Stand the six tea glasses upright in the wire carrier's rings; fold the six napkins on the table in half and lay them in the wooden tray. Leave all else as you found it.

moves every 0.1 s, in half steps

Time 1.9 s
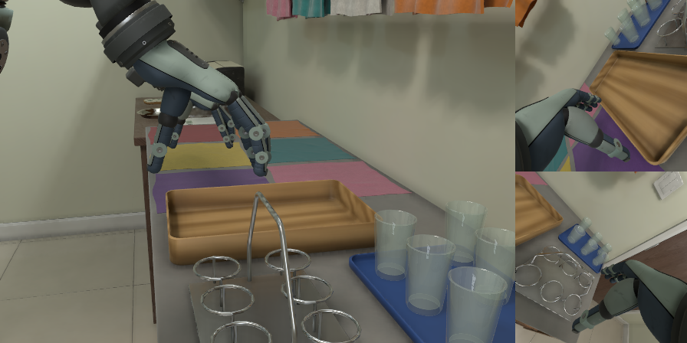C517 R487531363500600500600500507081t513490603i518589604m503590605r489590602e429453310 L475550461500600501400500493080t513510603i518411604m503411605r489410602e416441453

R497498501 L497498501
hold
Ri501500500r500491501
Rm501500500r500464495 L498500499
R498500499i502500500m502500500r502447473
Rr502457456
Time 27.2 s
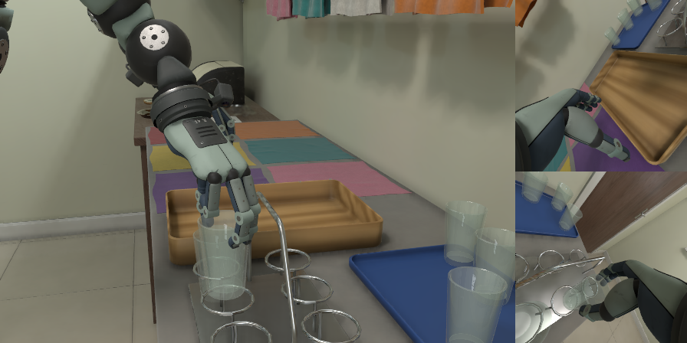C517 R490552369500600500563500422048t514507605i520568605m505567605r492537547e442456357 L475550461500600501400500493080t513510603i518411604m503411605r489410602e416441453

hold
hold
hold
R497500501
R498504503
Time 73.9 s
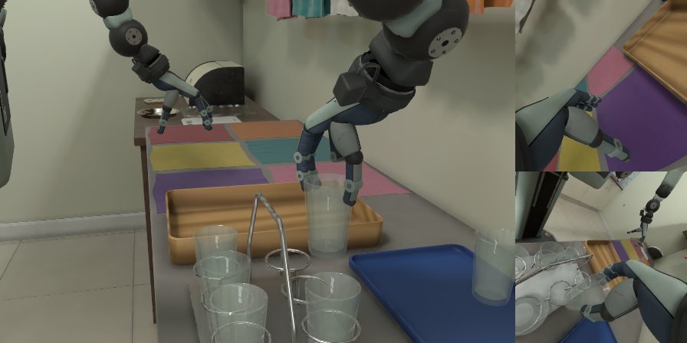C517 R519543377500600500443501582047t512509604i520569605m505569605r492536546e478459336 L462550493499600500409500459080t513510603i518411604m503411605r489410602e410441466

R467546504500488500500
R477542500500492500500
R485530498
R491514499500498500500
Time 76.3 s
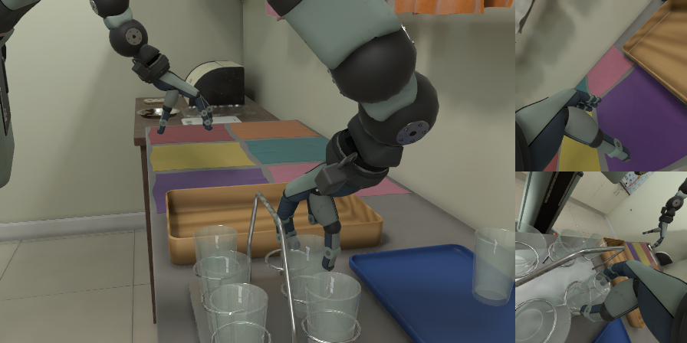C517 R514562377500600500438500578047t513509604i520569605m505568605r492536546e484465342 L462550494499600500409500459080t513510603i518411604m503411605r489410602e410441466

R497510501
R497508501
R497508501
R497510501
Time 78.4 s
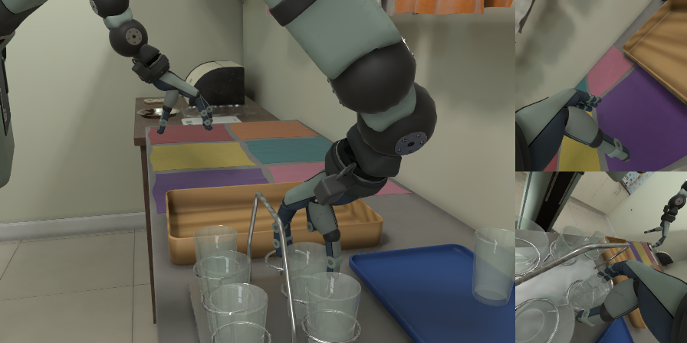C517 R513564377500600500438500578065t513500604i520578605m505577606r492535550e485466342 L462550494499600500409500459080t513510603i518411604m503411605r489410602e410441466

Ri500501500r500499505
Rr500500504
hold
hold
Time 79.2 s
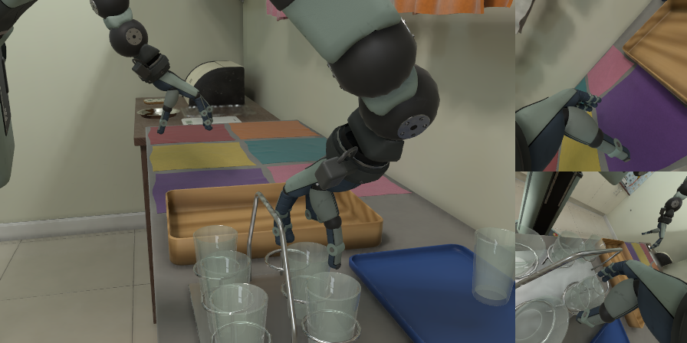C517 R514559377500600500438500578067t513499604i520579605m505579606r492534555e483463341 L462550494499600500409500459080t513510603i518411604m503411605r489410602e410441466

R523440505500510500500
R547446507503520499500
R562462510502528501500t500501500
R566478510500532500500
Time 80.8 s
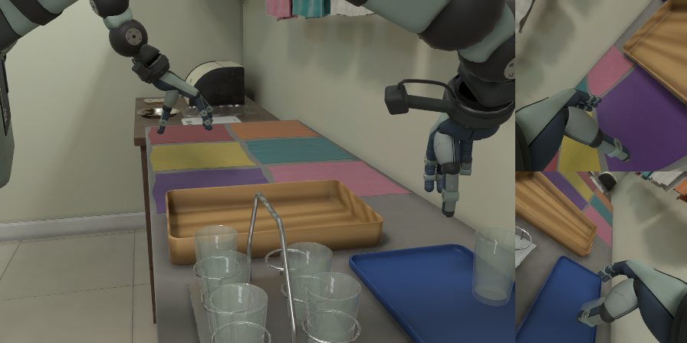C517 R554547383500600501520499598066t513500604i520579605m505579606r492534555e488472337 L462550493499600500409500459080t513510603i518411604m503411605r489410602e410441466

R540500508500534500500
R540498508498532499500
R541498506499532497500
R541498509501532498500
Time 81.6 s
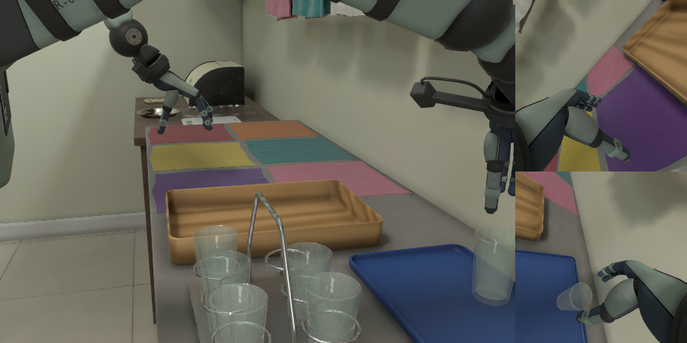C517 R571548386500600500561500579066t513500604i520579605m505579606r492534555e492478345 L462550494499600500409500459080t513510603i518411604m503411605r489410602e410441466

R512532503
R503528499500504500500
R498516499
hold
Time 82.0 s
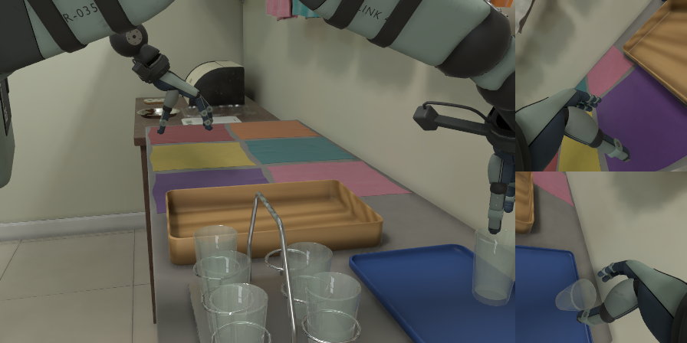C517 R574555387500600500567500575066t513500604i520579605m505579606r492534555e494482347 L463550494499600500409500459080t513510603i518411604m503411605r489410602e410441466

hold
hold
R496508502t500497500i500503500m500503500
R496518502
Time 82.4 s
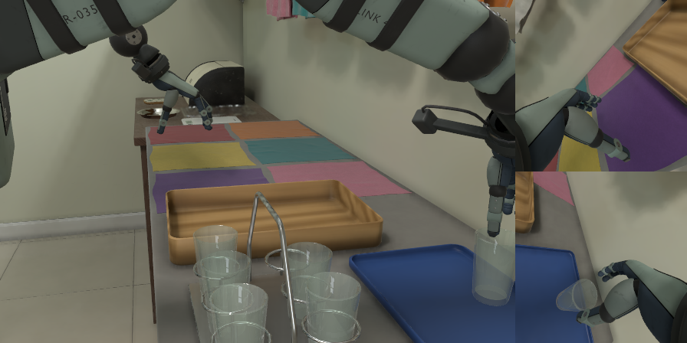C517 R574556387500600500566500575069t513499604i520581605m505580606r492534555e494482347 L462550494499600500409500459080t513510603i518411604m503411605r489410602e409441466

R498528503500498500500
R498534503
R498532503
R498522503
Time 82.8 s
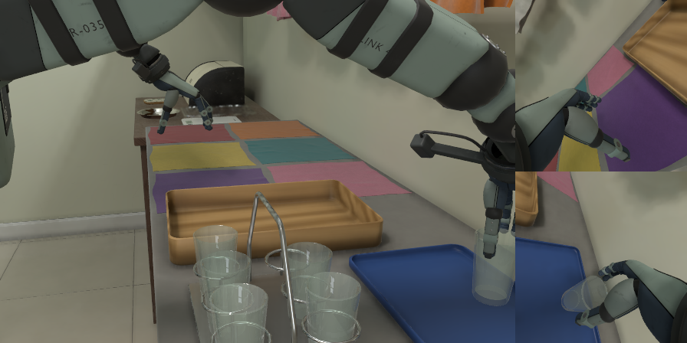C517 R574563388500600500566500575072t513497604i520582605m505581606r492534555e496486347 L463550494499600500409500459080t513510603i518411604m503411605r489410602e410441466

R496510502
hold
R497498501
hold
Rt500503500i500498500m500499500
Rt500506500i500495500m500496500
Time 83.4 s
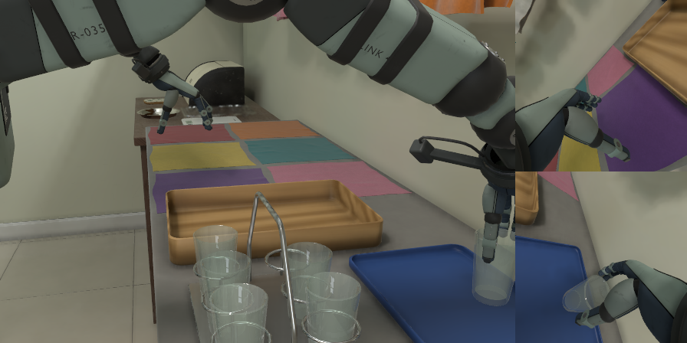C517 R574564388500600500566500575072t513497604i520582605m505581606r492534555e496487348 L462550494499600500409500459080t513510603i518411604m503411605r489410602e409441466

Rt500506500
Rt500506500i500496500m500495500
Rt500506500i500495500m500495500
Rt500506500i500495500m500495500
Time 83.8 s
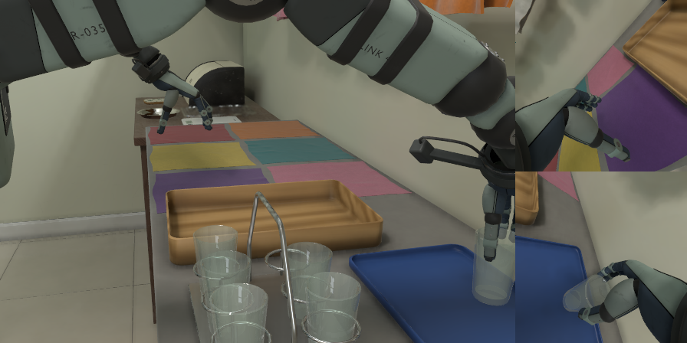C517 R574564388500600500566500575060t513504604i520576605m505576606r492534555e496487348 L462550494499600500409500459080t513510603i518411604m503411605r489410602e410441466

Rt500505500i500495500m500495500
Rt500505500i500495500m500495500
Rt500505500i500495500m500495500
Rt500499500i499500500m500498500
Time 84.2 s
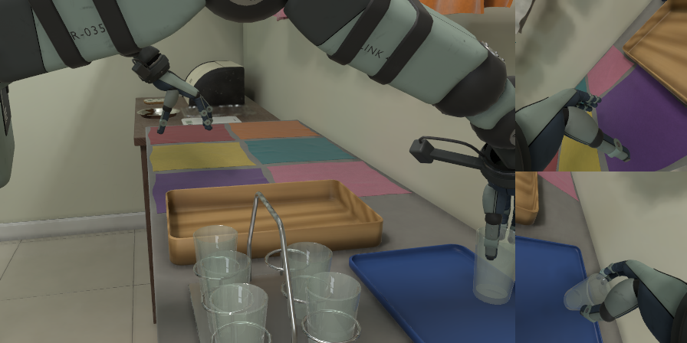C517 R574564388500600500566500575049t513508604i520570605m505570606r492534555e496487348 L462550494499600500409500459080t513510603i518411604m503411605r489410602e410441466

Rt500506500i500498500m500498499
Rt500512499i500496500m500496499r500500498
Rt501517499i500493500m500494499
Rm500493499r500500497
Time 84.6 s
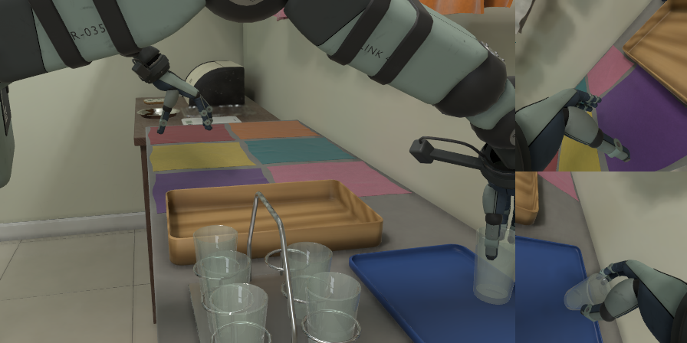C517 R574564388500600500566500575047t513510605i520570606m505570605r492534553e496487348 L462550494499600500409500459080t513510603i518411604m503411605r489410602e410441466

Rt501515498i499492499m500492498
Rr500500498
Rm500492499r500500498
R497494501r500500498
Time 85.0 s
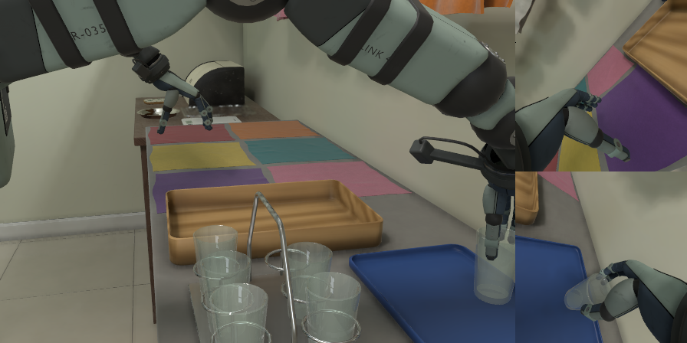C517 R574564388500600500566500575047t513510605i520569605m505570605r492534551e496487348 L462550494499600500409500459080t513510603i518411604m503411605r489410602e410441466

R497482501
R496468500r500500498
R490452501500498500500
R483442501500492500500
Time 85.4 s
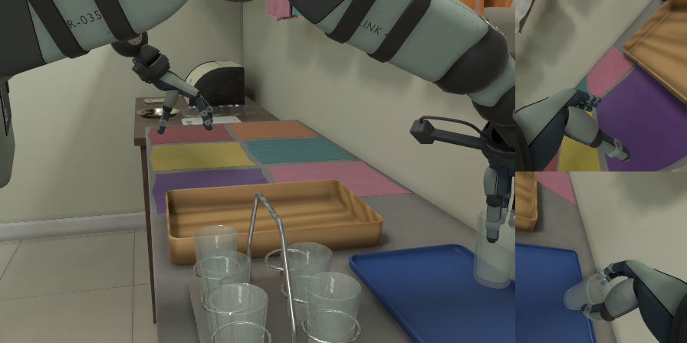C517 R573557388500600500565500576047t513510604i520569605m505570605r492534549e495484347 L463550494499600500409500459080t513510603i518411604m503411605r489410602e409441466

R467446504498482499500r500501499
R451458508498472499500
R444468508499466502500
R441474509501464503500
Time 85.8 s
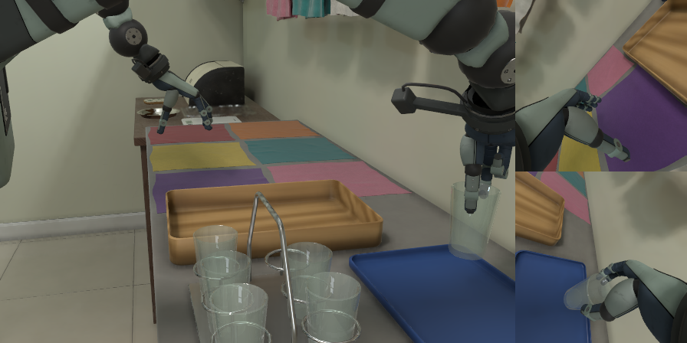C517 R563549389500600500547500588047t513510604i520569605m505570605r492535548e491475344 L462550494499600500409500459080t513510603i518411604m503411605r489410602e409441466

R441478509500466500500r500501499
R444478508500466500500e485480482
R443478510500466500500
R443480510500466500500
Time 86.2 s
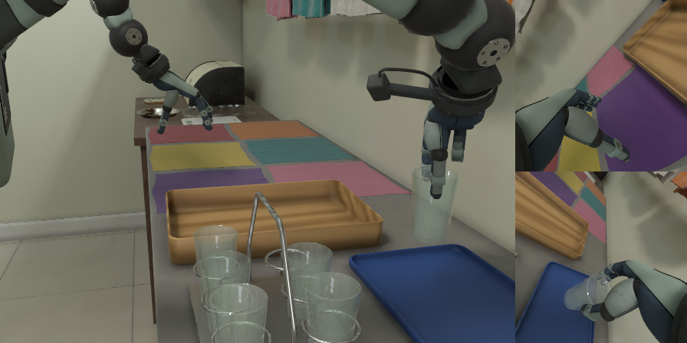C517 R551545391501600500524500597047t513510604i520569605m505570605r492535547e487469340 L462550493499600500409500459080t513510603i518411604m503411605r489410602e410441466

R444484508499466502500
R444486508499464502500
R444490508500464500500
R445492509500466500500
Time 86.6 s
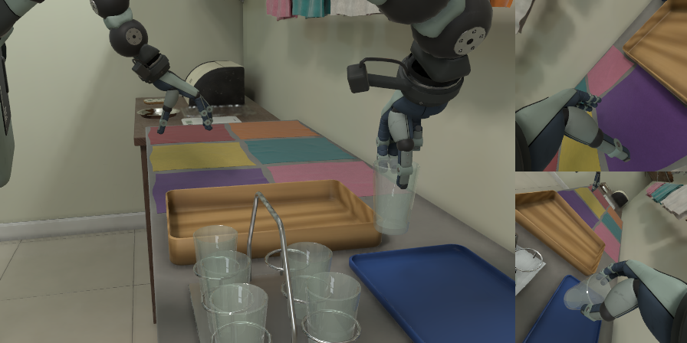C517 R540543392501600500497500600047t513510604i520569605m505570605r492535547e484465339 L462550494499600500409500459080t513510603i518411604m503411605r489410602e410441466

R445496509499466502500
R445498509499466502500
R445498509502466501500
R445498509502466501500
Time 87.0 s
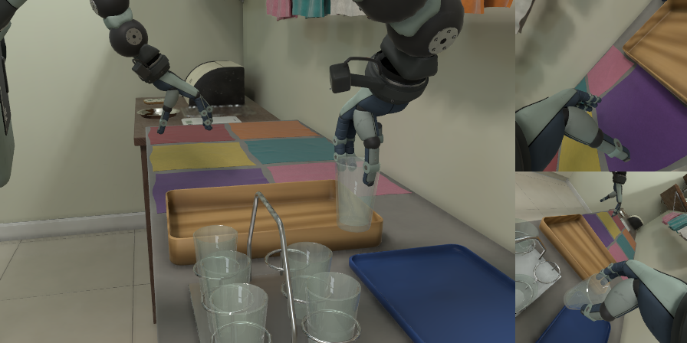C517 R529542394500600500472500596047t513510604i520569605m505570605r492535547e482462340 L462550494499600500409500459080t513510603i518411604m503411605r489410602e410441466

R445498509500466500500
R445498509500466500500
R445500509500466500500
R445508506499466502500
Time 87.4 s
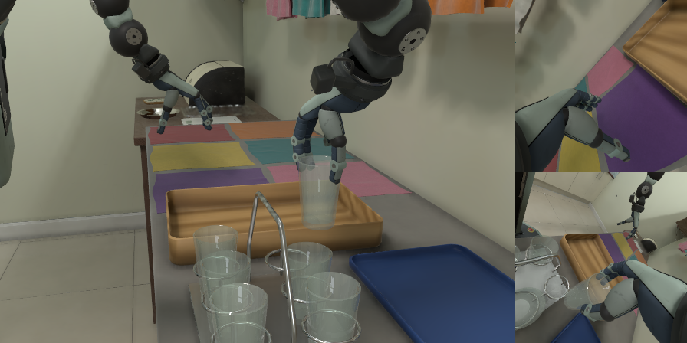C517 R517543396500600500449500586047t513510604i520569605m505570605r492535547e480459343 L462550494499600500409500459080t513510603i518411604m503411605r489410602e410441466

R450524502499474502500
R459538498500482500500
R470538496500488500500
R480530497
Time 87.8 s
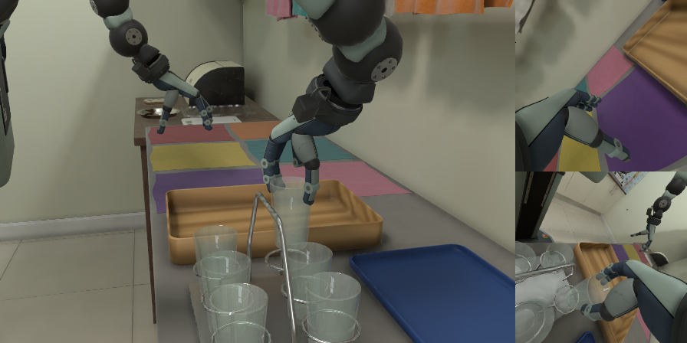C517 R510550396500600500438500579047t513510604i520569605m505570605r492535547e481459347 L462550494499600500409500459080t513510603i518411604m503411605r489410602e410441466

R489514498500498500500
hold
hold
hold
R498500499
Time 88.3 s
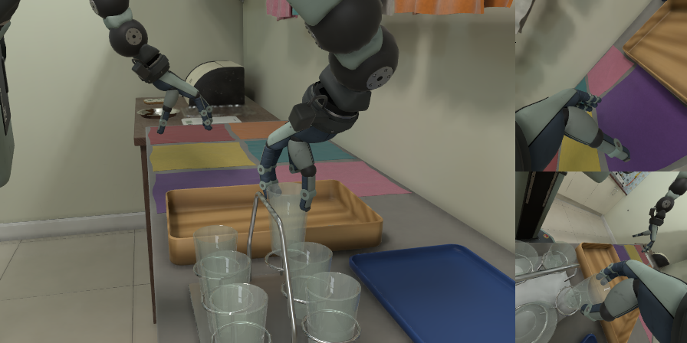C517 R509552395500600500438500578047t513510604i520569605m505570605r492535547e481459347 L462550494499600500409500459080t513510603i518411604m503411605r489410602e410441466

R498506499
R498510499
R498510499
R498510499
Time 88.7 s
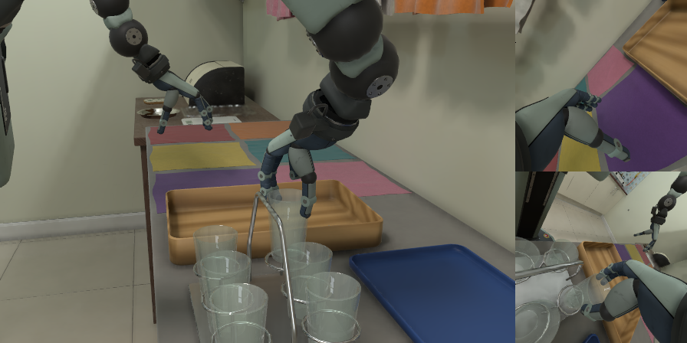C517 R509554395500600500438500578047t513510604i520569605m505570605r492535547e482460348 L462550494499600500409500459080t513510603i518411604m503411605r489410602e410441466

R498510499
R497510501
R497510501
R497508501
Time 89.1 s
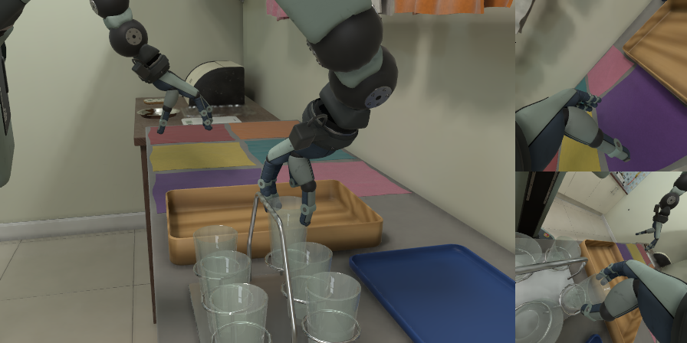C517 R509557395500600500438500578047t513510604i520569605m505570605r492535547e483462349 L462550494499600500409500459080t513510603i518411604m503411605r489410602e410441466

R498508499
R498510499
R498510499
R497510501
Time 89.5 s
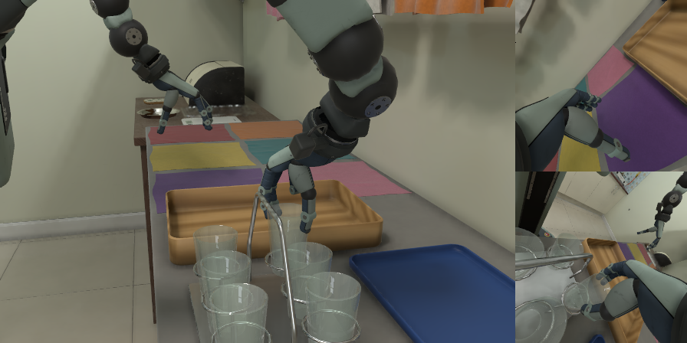C517 R509559395500600500438500578047t513510604i520569605m505570605r492535547e484463349 L462550494499600500409500459080t513510603i518411604m503411605r489410602e410441466

R497510501
R498510499
R498508499
R498510499
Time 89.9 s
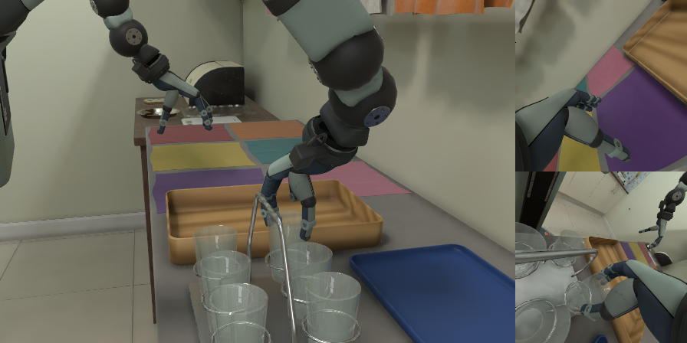C517 R509562395500600500438500578047t513510604i520569605m505570605r492535547e485464350 L462550494499600500409500459080t513510603i518411604m503411605r489410602e410441466

R497510501
R497510501
R497508501
R498510499t502515498r500501500
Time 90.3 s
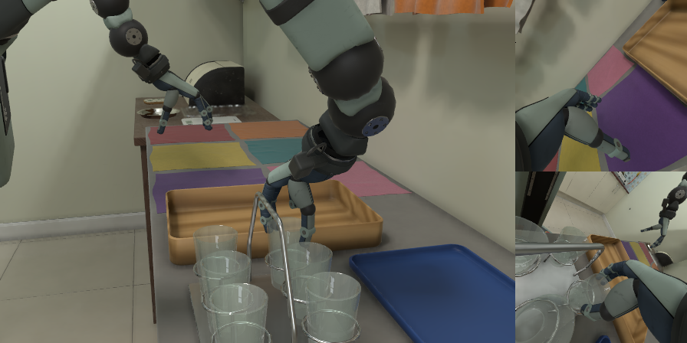C517 R509564395500600500438500578047t513510604i520569605m505570605r492536547e486466350 L462550494499600500409500459080t513510603i518411604m503411605r489410602e410441466

R498510499
R498498499
hold
hold
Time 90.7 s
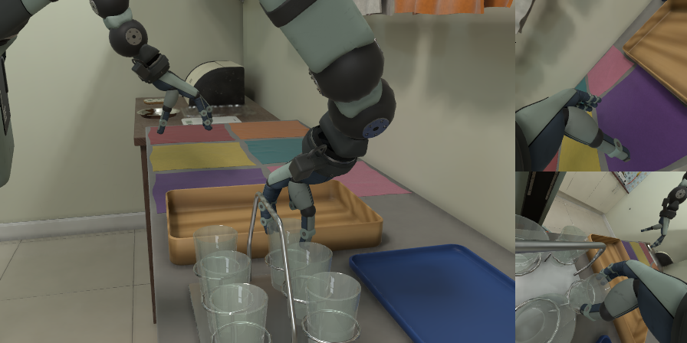C517 R509564395500600500438500578047t514510604i520569605m505569605r492536547e486466351 L462550494499600500409500459080t513510603i518411604m503411605r489410602e410441466

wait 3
Rt500514498i499494500m500494499
Rt500506500i500498500m500498500
Rt500499500i500500499m500501500
Ri500501500
Rt500499500
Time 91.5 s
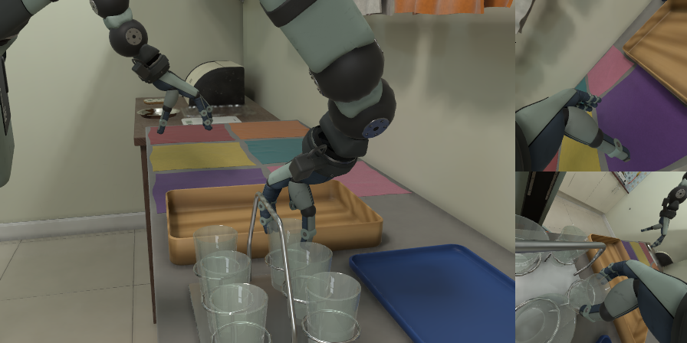C517 R509564395500600500438500578051t514508604i520571605m505571605r492536547e486466351 L462550494499600500409500459080t513510603i518411604m503411605r489410602e410441466

Ri500501500m500501500
Rt500498500i500502500m500502500
Rt500494500i500505500m500506500r500499502
Rt500492500i500507500m500507500r500499504
